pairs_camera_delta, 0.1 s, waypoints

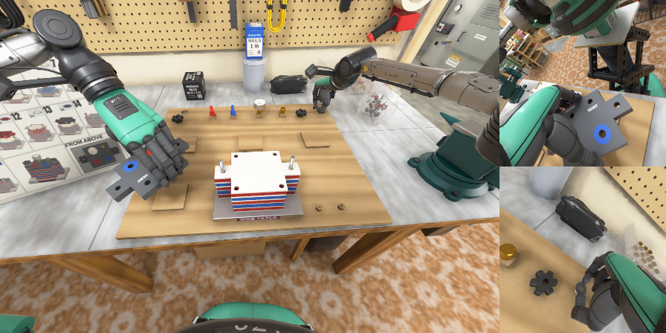R 237 -203 673, 0 65 76, -6 -76 64, 9, tips 18 29 107, 18 63 108, 6 44 66, -10 41 59, -21 41 53. L -198 -1 377, 2 67 75, -79 -45 42, 96, tips 15 13 122, 22 -105 124, 4 -103 125, -12 -103 121, -27 -97 106. Base. Head 3 44. Camera 394, 0 -66 -75

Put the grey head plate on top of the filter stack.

R: position x=+0 y=-17 z=-19 grip=-9 thumb thumb_x=+0 thumb_y=+2 thumb_z=-2 index index_x=+1 index_y=-5 index_z=-2 middle middle_x=+0 middle_y=+1 middle_z=-1 ring ring_x=-1 ring_y=+1 ring_z=-1 little little_x=+0 little_y=+0 little_z=+0 | L: position x=+15 y=-23 z=-26 rotation rx=-0.2 ry=+0.0 rz=+0.1 grip=-9 thumb thumb_x=-2 thumb_y=-11 thumb_z=+2 index index_x=+0 index_y=+9 index_z=+3 middle middle_x=+1 middle_y=+5 middle_z=+1 ring ring_x=+0 ring_y=+4 ring_z=+1 little little_x=+0 little_y=-2 little_z=+0 | base forward=+0 left=+0 turn_left=+0.0 | head pan=+0.0 tilt=-0.1
